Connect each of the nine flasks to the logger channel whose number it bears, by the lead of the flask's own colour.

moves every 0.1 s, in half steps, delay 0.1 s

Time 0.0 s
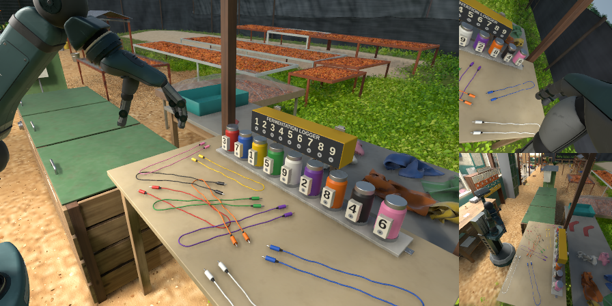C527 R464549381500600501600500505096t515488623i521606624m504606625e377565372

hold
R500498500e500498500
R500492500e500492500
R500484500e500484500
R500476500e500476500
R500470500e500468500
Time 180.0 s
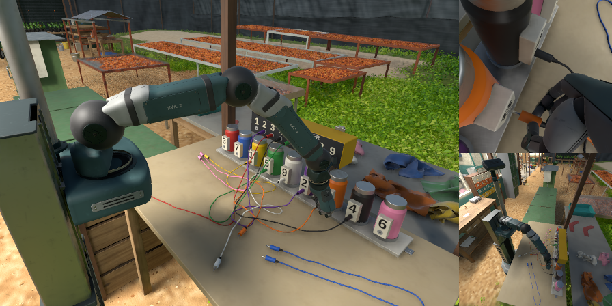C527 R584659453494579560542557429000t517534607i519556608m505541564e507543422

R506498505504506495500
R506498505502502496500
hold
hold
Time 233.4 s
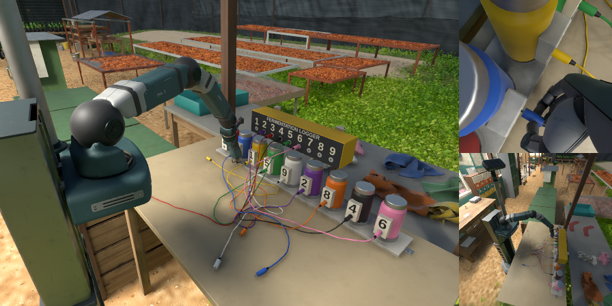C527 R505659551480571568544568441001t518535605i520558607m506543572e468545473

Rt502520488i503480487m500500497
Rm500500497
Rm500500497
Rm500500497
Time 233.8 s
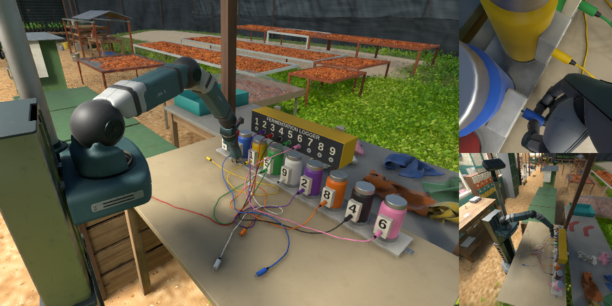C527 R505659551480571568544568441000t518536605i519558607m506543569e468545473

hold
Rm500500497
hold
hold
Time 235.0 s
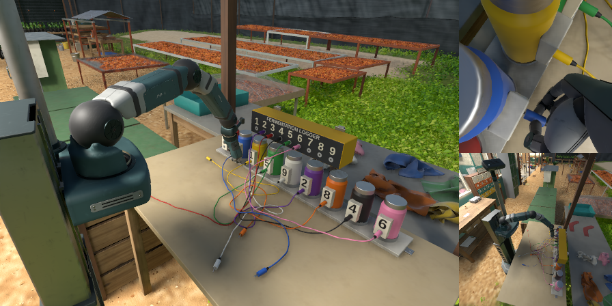C527 R506660552480571567543568441000t515537604i518558607m506544563e468546473

R513496515
R513496515
R515496514
hold
R510496515
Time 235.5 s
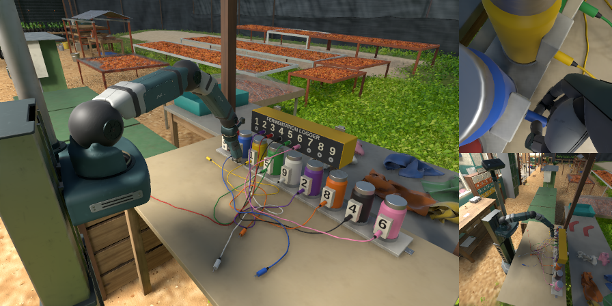C527 R506660552481571567543568440000t514537604i518558607m506544563e468547473

hold
R515494514498496501500
R518492514494494502500
R516492518497500502500
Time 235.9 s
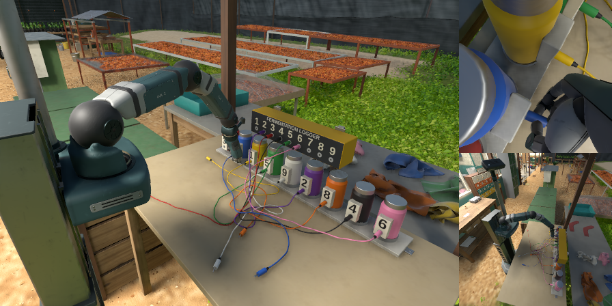C527 R507660552480572566543567440000t513537604i518558607m506544563e468547473

R513494518501506502500
R511496519506508498500
R510500517509504496500
R512500516510498493500
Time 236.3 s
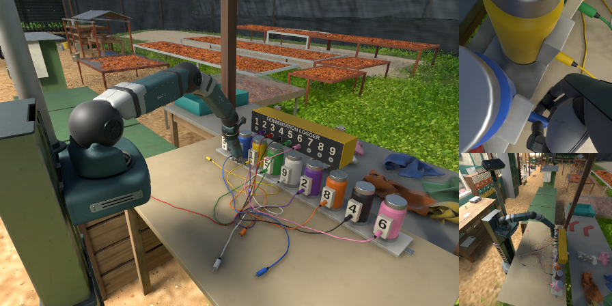C527 R507660552481572567540568438000t512538604i518559607m506544563e468548474

R514500512508492494500
R515498511502490496500
R515498511496490501500
R514496512496496501500
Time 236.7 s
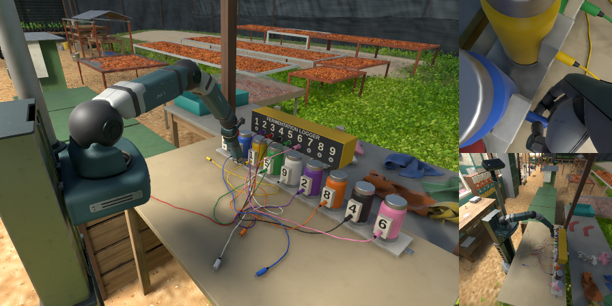C527 R507660552481570569544569442000t513537604i518558607m506544563e468547473

R512496514498502501500
R510496515
R510496515500500500500
hold
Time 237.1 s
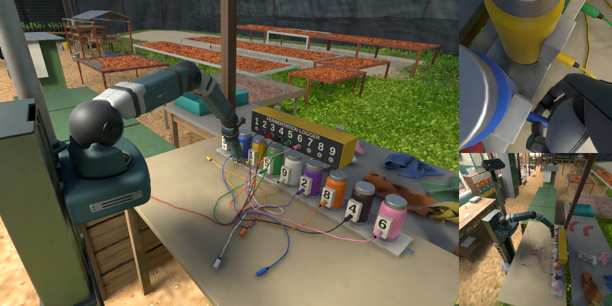C527 R507660552481571567543568440000t513537604i518558607m506544563e468548473

hold
R507498507t504510495i502489494
R501498502t500500501i500499500
R501498502500500500500t500498500i500502500
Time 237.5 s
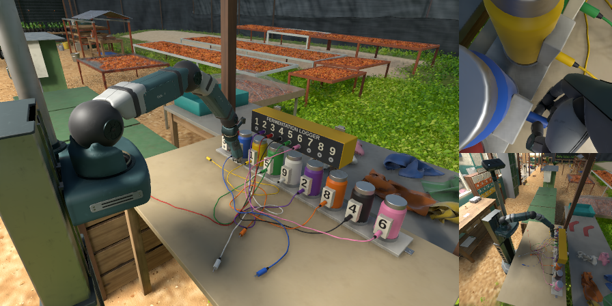C527 R507660552481571568542568440000t513537604i518558608m506544563e468546473

R501500502t500496501i500503499
R496502498t500496499i500503499
R491502491500498500500
R486500488
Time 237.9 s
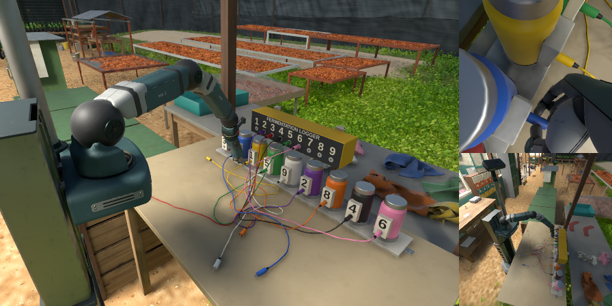C527 R507660552481571568542568440005t512533605i518562607m506544563e468546473

R484498487502498499500
R486498488t503500501i500501500m500499505
R490500490500498500500t504499502m500498507
R494498495t504499502m500499508
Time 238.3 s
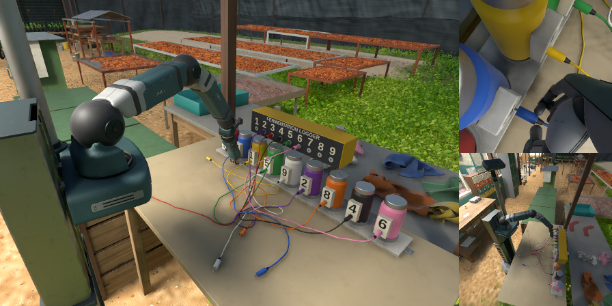C527 R504659549481571568543568441007t513531604i518563607m506544564e467542473

Rm500500506
R500500500t502499501m500501504
hold
Rt501505500i500496500m500500502
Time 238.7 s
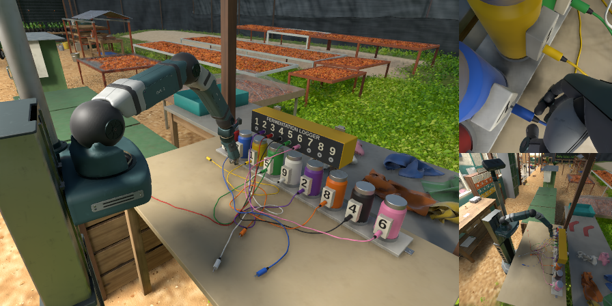C527 R503659549480571568544568442008t517530606i518564607m506543573e467542473

R499502498m500500501
R498502497i500495500
Rt500502500i500496500
hold
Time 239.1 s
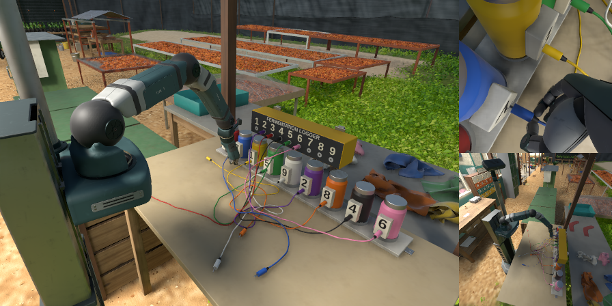C527 R503660548480571568544568442002t518535606i518560608m506543574e467541473

Rt500501500
Rt500499499i500498499
Rt501505497i502493497m500500498
Rt501511493i502488493m500500497
R505500504t501509496i501492496m500500497
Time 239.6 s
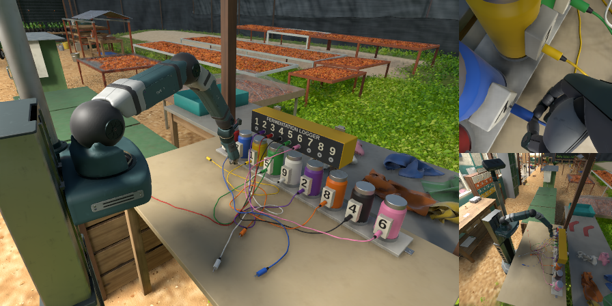C527 R503660548480571568544568442000t518536606i519556607m506543574e467541473

R511498509i500493496m500500497
R516496513t501506498i500493497m500500497
R518498514t502504499i501494498m500500497
R519496516t503503499i501495498m500500497
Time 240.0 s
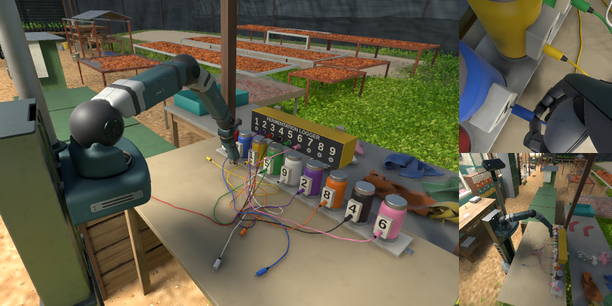C527 R503660549480571567544568441000t515538604i520555607m506543569e467543473

R523496518t503502500i500496498m500500497
R525496521502500499500t503501501i500497499m500500497
R525496524t504500501i500498499m500501498
R523496525i500498499m500501501
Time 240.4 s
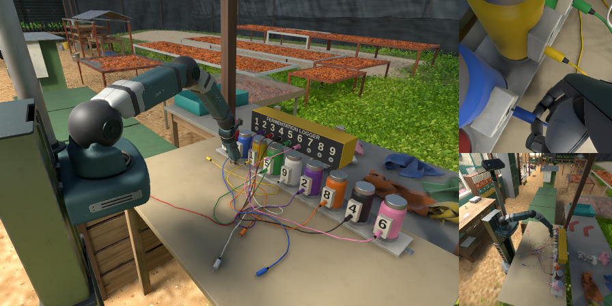C527 R504660549480571567543568441000t510537604i518556608m506543565e468545473

Rt509500501m500500503
Rm500500504
hold
R508500511t507502500m500500502
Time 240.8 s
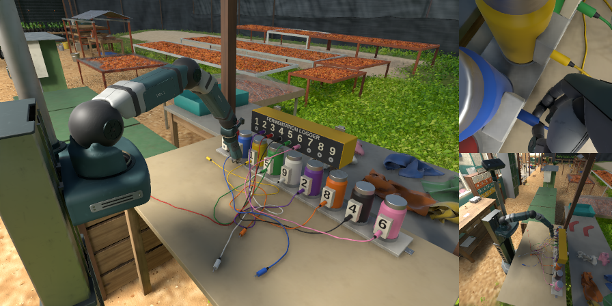C527 R506660550480571568544568441000t509536605i518556608m507544568e468545473

R507500510t506498501i500502500m500500502
R505500507t506492502i499510500m500499503
R502500503t506488502i498515500m500499504
R502500499t506490500
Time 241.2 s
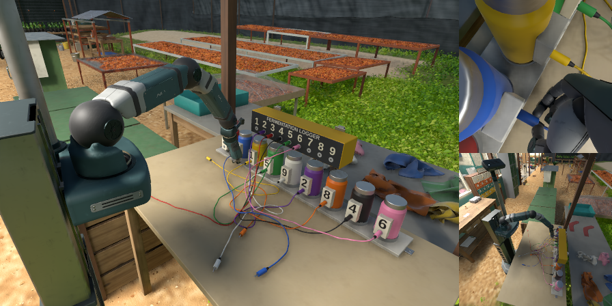C527 R506660551481571568544568442007t512531607i518562608m507543571e468545473

R499496491t504493500m500501502
R499488488500502500500t502497500
R503482483
R505478479
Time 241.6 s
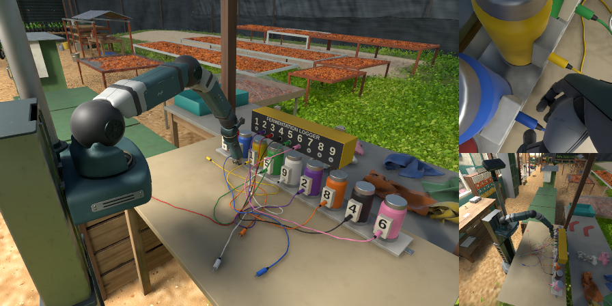C527 R506658549481571568543568441021t517522607i517572608m507544574e468541472

R501474480502492496500
R494476482504482492500
R486482488505474489500
R482488496505470487500
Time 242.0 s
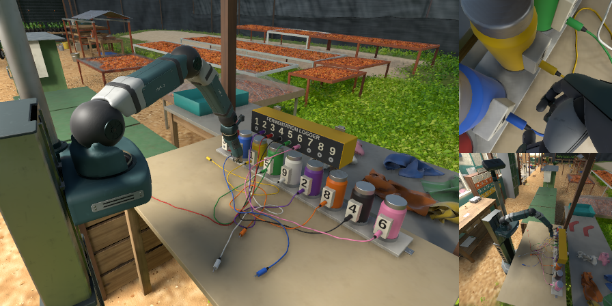C527 R506653545478570568551568447021t517522607i517572608m507544574e468533470

R478490501506464484500
R475492503506460481500
R472494505507456478500
R470496506507454475500
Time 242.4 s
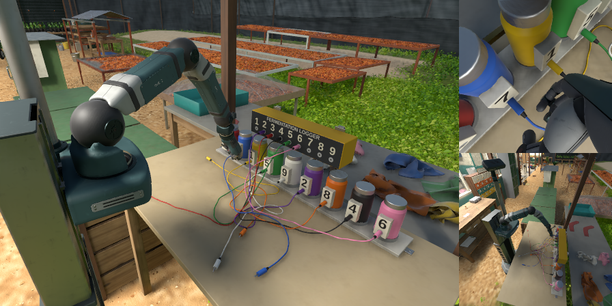C527 R500651545468571563572562468021t517522607i517572608m507544574e466529469

R467498509509450471500
R465500510507448468500
R464502508506446467500
R463504509506446464500
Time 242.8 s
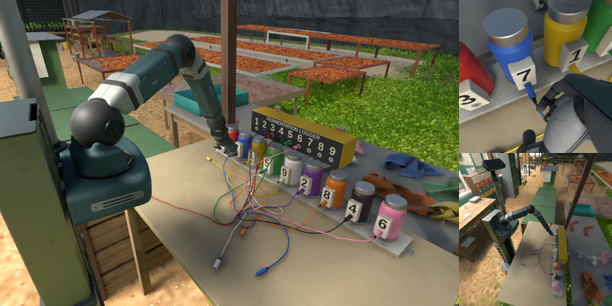C527 R493651546461575553590544503021t517522607i517572608m507544574e463528470

R463506509508448463500
R461508511507450461500
R463512509503454463500
R469516508504460468500
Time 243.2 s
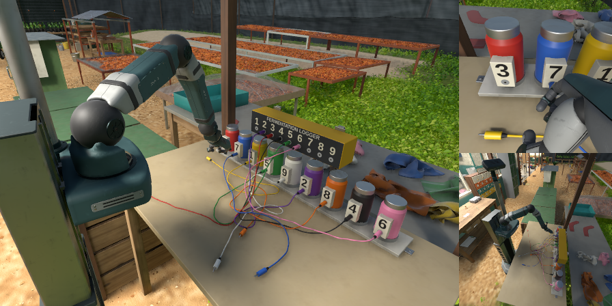C527 R485653548466584542590516541021t517522607i517572608m507544574e460529472

R474524509503470473500
R479532508503478480500
R486534508502488489500
R492530506500496497500
